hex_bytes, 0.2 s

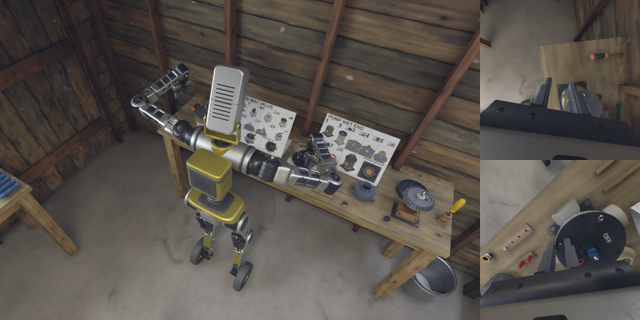R 420 1239 1074, -1 100 0, -60 0 80, 17. L -340 1039 1450, -25 93 28, 75 0 66, 32. Base. Camera 1352, 2 75 67, 100 -2 0

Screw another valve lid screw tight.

8007FB80280480143BFEC800800800800800800B5C800800800
